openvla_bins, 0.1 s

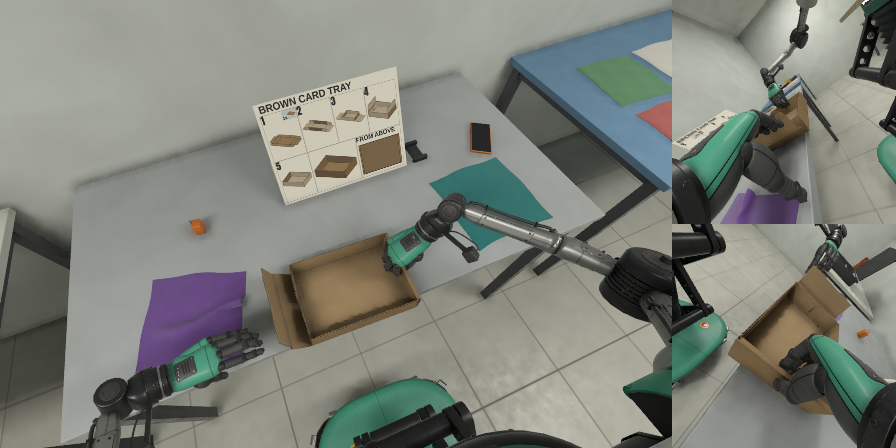R 167 117 799, 5 52 86, -91 38 -18, 4, tips 16 35 124, 20 54 125, 4 53 125, -13 52 121, -27 52 109. L -207 299 675, 51 22 83, -73 62 28, 96, tips 15 12 123, 21 -104 125, 4 -106 126, -12 -107 122, -28 -103 103. Base. Camera 1601, -4 -51 -86

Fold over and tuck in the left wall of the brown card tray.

127 126 129 128 128 128 0 128 128 128 128 128 128 128 128 128 128 128 128 128 128 128 128 123 130 128 129 130 255 128 125 129 128 130 128 128 129 127 128 129 128 128 130 130 128 128 128
